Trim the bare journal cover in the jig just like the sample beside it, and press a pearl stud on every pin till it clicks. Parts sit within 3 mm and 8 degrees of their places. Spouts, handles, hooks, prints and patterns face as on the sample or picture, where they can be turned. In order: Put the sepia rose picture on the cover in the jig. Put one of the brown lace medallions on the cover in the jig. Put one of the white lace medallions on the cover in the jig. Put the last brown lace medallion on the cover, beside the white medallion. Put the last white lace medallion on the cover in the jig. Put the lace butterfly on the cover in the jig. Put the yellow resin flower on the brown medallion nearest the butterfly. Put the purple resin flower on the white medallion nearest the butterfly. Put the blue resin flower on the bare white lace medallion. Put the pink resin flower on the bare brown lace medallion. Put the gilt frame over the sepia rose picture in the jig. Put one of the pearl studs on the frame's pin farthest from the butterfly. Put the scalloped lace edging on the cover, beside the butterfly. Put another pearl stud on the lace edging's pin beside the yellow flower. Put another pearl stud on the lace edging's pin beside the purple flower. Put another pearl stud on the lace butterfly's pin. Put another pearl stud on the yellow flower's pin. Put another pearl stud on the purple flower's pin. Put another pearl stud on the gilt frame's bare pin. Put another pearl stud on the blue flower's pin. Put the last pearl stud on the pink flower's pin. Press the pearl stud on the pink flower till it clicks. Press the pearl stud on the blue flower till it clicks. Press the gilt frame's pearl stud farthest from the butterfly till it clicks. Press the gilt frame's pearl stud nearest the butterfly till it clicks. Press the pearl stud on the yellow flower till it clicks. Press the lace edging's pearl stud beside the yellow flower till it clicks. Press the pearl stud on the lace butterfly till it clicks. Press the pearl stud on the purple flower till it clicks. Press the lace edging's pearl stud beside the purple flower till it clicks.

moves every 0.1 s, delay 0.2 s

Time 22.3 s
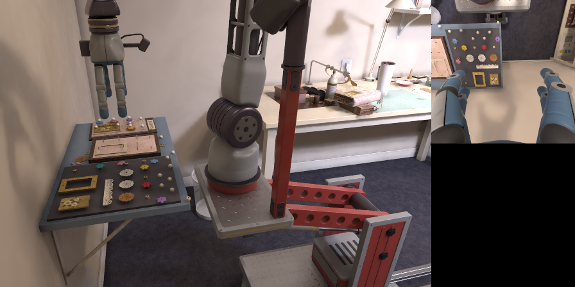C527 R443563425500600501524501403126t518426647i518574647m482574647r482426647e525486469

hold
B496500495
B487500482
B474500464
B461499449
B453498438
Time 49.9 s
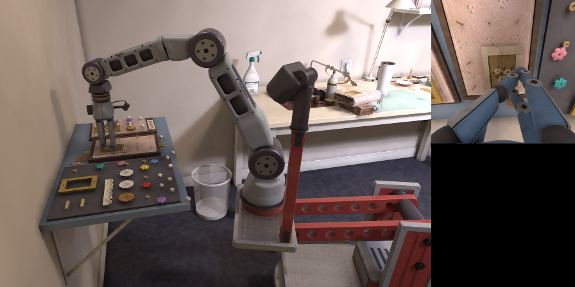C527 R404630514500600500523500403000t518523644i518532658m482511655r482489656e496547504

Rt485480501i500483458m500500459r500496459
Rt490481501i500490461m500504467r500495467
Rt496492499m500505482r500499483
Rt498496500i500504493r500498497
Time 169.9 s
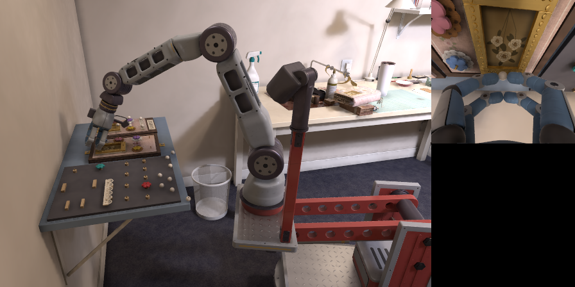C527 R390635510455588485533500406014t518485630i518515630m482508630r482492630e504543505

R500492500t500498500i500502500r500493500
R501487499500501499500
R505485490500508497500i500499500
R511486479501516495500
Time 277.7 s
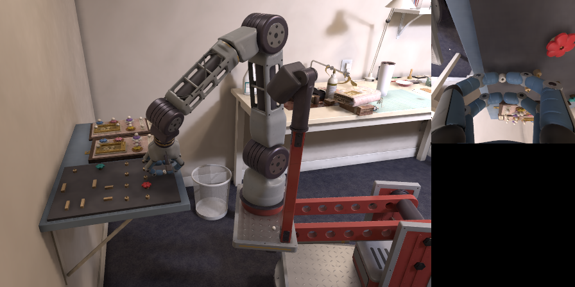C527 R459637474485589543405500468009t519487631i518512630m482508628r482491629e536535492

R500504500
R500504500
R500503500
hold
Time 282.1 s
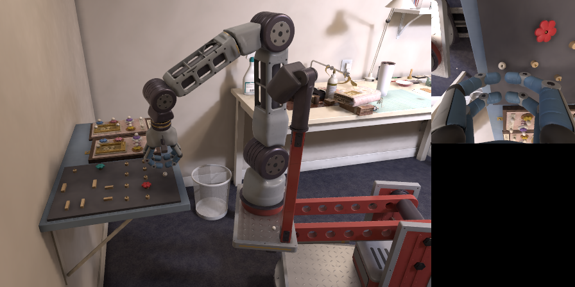C527 R459634476496599517403500475004t519490631i518510631m482510630r482490631e542534497

Rt500504500
Rt500502498i500495497m500496497r500504497
Rm500495497r500505497
Ri500494497
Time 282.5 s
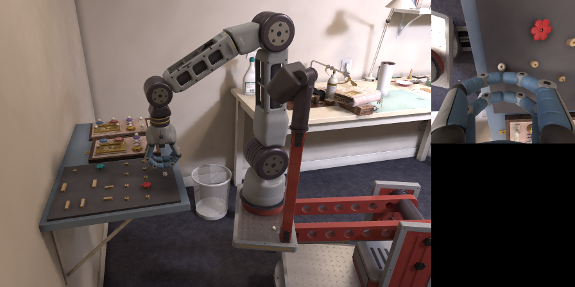C527 R459635476499600505402500479000t519493631i518507632m482507631r482494631e543534497

Ri500495498
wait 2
R500505501500499500500i500496498m500496498r500504498
R500509502500498500500i500497498
R500509502500498500500
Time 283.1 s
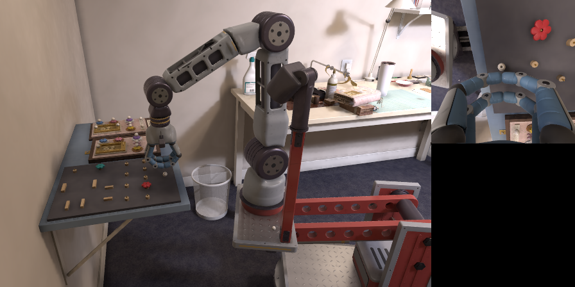C527 R459635476499600505402500479000t519493630i518505631m482506631r482494631e543534497

R500507501
R500505500m500497498r500503498
R500504500t500502499
hold
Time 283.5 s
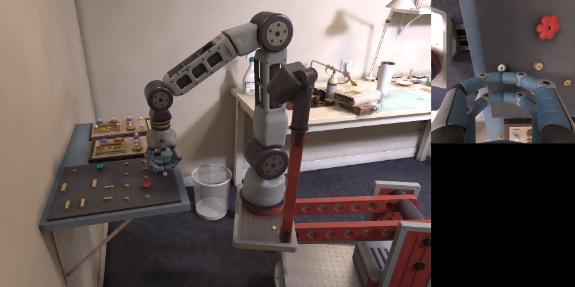C527 R459639477499600505403500477000t519493630i518505631m482506631r482494631e541534497

Rt500501499i500497498
R501500498
R501500496
R501500494i500498498
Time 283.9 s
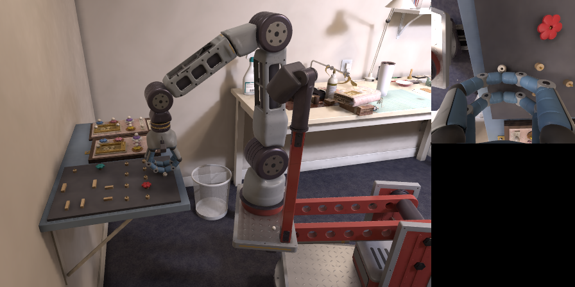C527 R459639477499600505403500477000t519492630i518505631m482506630r482494631e541534497

R501500494m500498498
R502500495r500502498
R502500495
R502500495t500504498i500493496m500493496r500507496
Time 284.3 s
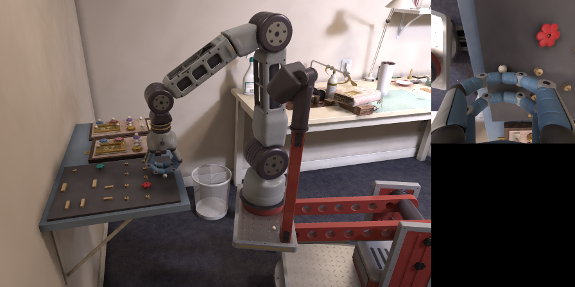C527 R459639474499600505403500477000t519492630i518505630m482507630r482494630e541534497

R501500494i500495498m500494498r500505498
R501501494i500494497m500494497r500506497
R501501495i500495498m500494498
Ri500494498m500494497r500507497
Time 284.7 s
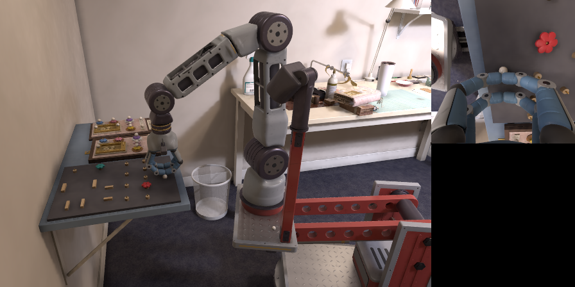C527 R460639472498600505403500477000t519493630i518505630m482506630r482494630e541534497

Rt500505498i500493497m500493496r500508496
R500499500i500492496m500491495r500509495
R501496500t500506497i500491496m500490495r500510495
R500494500i500490494r500510494
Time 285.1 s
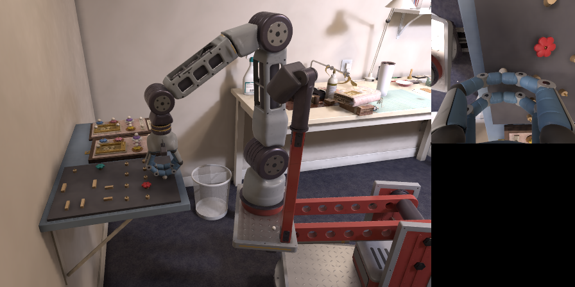C527 R460639471498600505403500477000t519493630i518505630m482506630r482494630e541534497

R500493501t499507496i500489494m500489494r500511494
R499493505i500489493m500488493r500512493
R499493509t500508495i500488492m500487492r500513492
R499496507i500487492
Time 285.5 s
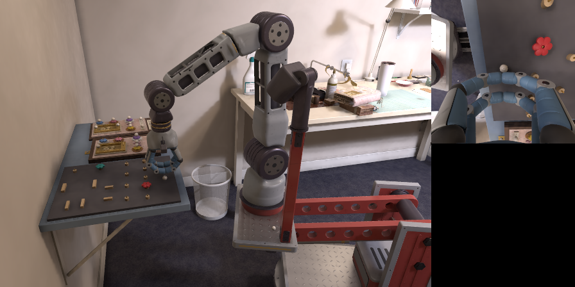C527 R460636471498600505403500477000t518493630i518504630m482506631r482494631e542534497

R499499503t500509495i500486491m500486491r500514491
Rt500508495i500488492m500488492r500513492
Rt500503498i500495497m500495497r500506497
Rt500501499i500498498m500497498r500503498
Rt500500499
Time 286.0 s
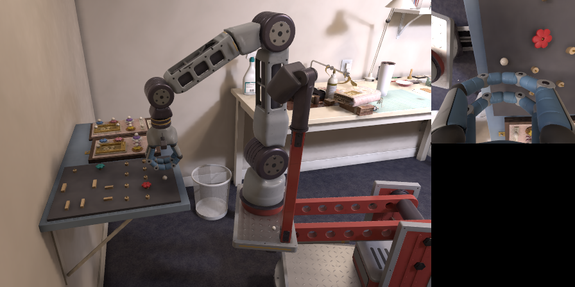C527 R460635474499600505403500477000t519494630i518504631m482506631r482495631e543534497

Ri500498498m500497498
Rr500503498
R500500499
R500500496m500498498r500502498
R500500493
R500500493
R500500496
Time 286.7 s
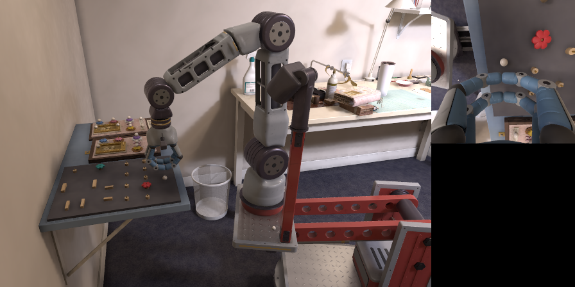C527 R460635473499600505403500477000t519492630i518505630m482506631r482494631e543534497

R500500498
hold
hold
hold
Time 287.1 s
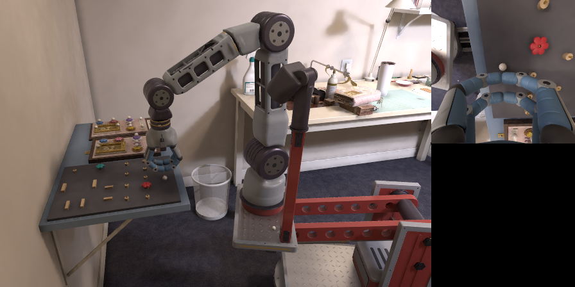C527 R460635471498600505403500477000t519492630i518505630m482507630r482494630e542534497

hold
R499504501
R498508502
R498509502
R499507501
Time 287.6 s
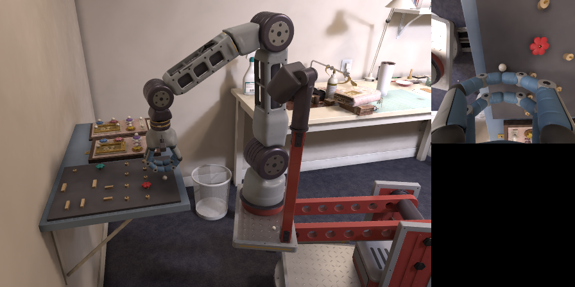C527 R460636471498600505403500477000t519492630i518505630m482507630r482494630e542534497

R500505500
R500504500
hold
hold
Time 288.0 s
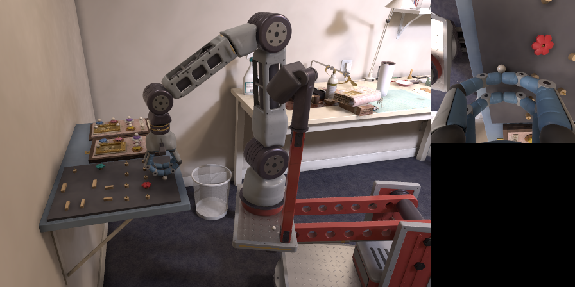C527 R459639471499600505403500477000t519492630i518505630m482507630r482494630e540534496

R501500498
R501500496
R502500495t500501499
R502500494m500498499
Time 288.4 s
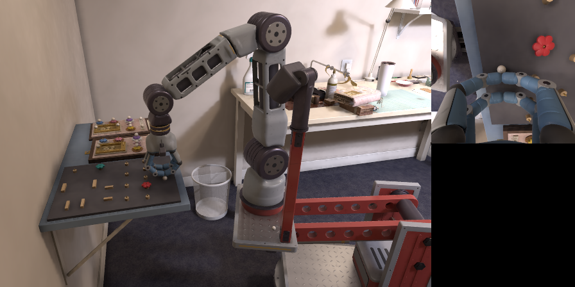C527 R459639471498600505403500477000t519492630i518505630m482507630r482494630e540534496

R502500494i500498499
R501500495r500502499
R501500495
R501500495t500504498i500494496m500494496r500506496
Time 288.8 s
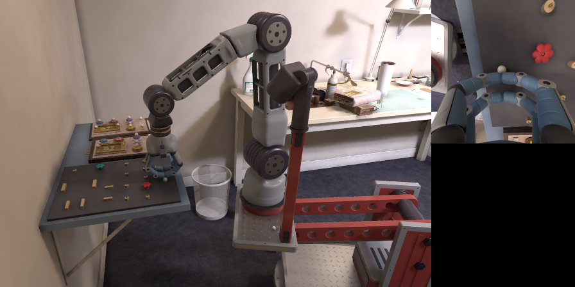C527 R460639469498600505403500477000t519492630i518505630m482507630r482494630e540534496

R501500495m500493496r500507496
R501500495t500505498i500493497
Rt500505498i500492496m500492496r500508496
Rt500506497i500490495m500490495r500510495
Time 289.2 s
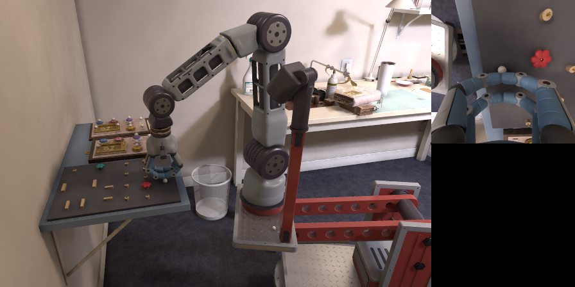C527 R460639467498600505403500477000t519493629i518505629m482506629r482494630e540534496

R500499500t500507496i500489493m500488493r500512493
R500496500t500508495i500487492m500487492r500513492
R500494500t500507496i500489493m500488493r500512493
R500492501t500509495i500487492m500486492r500514492
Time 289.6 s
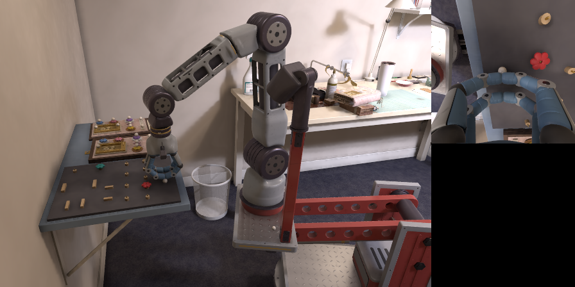C527 R461639466499600505403500477000t519493630i518504630m482506630r482494630e540534496

R499492505t500510495i500485491m500485491r500515491
R499494509t500510494i500485490m500484490r500516490
R499497507
Ri500485490
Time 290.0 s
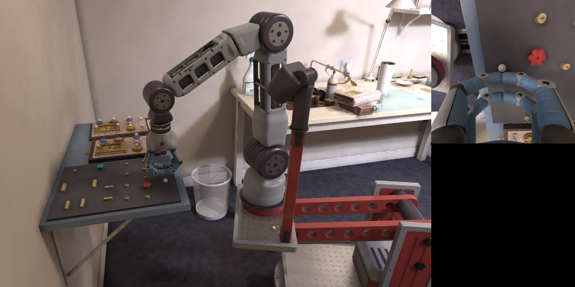C527 R460636467498600505403500477000t519494630i518505630m482506630r482495631e541534496

Rt500507495i500488492m500487491r500513491
Rt500503498i500494497m500493496r500507496
Rt500500499i500498499m500497498r500503498
Rt500500499i500499499
Rt500500499i500499498m500498498r500502498
hold
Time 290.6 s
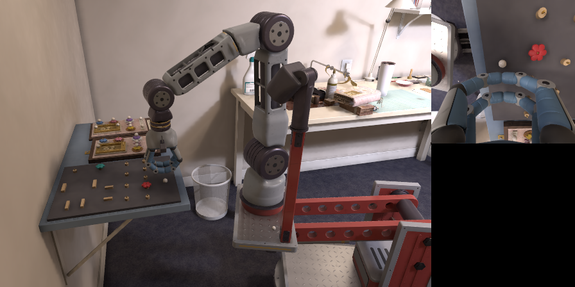C527 R460635469498600505403500477000t519493631i518505631m482506631r482494631e542534497

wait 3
R500504498i500498499
R500509496
R500510497
R500507499
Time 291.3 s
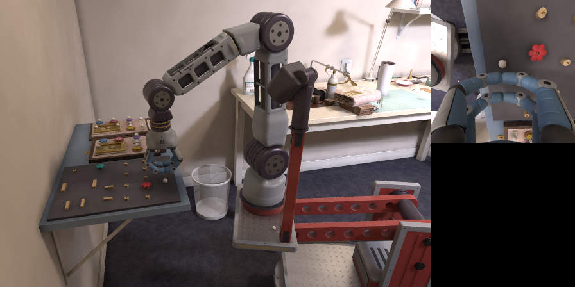C527 R460636468498600505403500477000t519492630i518505630m482507630r482494630e541534497

R500504500
R500503500
hold
Rr500502498
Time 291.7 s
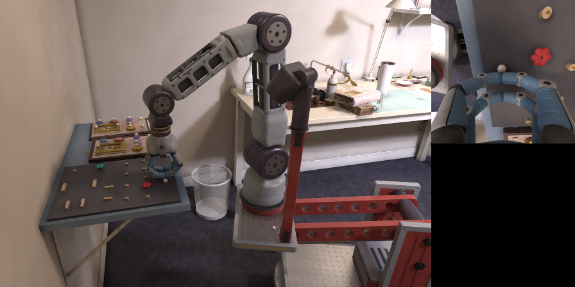C527 R460639467499600505403500477000t519492630i518505630m482507630r482494630e540534496

R501500498t500502499
R501500496
R501500495i500497499m500498499r500502499
R501500495
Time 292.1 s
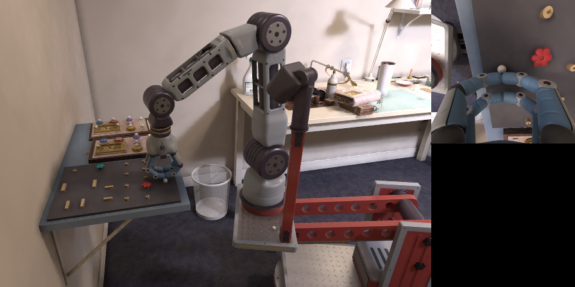C527 R460639467498600505403500477000t519492630i518505630m482506630r482494630e540534496

R502500494500500499500
R502500494t500503499i500495498m500496498r500505498
R501500495t500507496i500490494m500490494r500510494
R501500495t500509495i500487492m500487492r500513492
